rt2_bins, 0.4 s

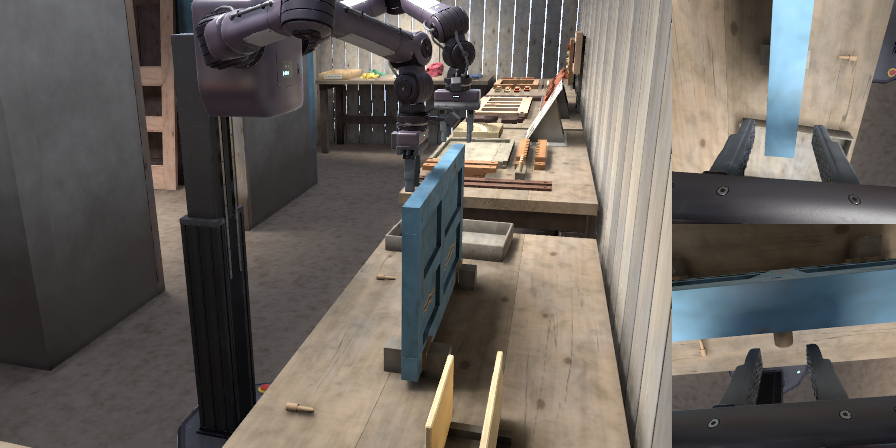R 470 -147 343, 0 0 -100, -1 -100 0, 41. L 525 159 394, 0 0 -100, -100 1 0, 53. Base. Camera 738 -1518 692, -30 91 -30, 95 30 -3

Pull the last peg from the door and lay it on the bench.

0 144 128 130 128 128 128 254 129 128 128 128 128 128 133 128 128 128
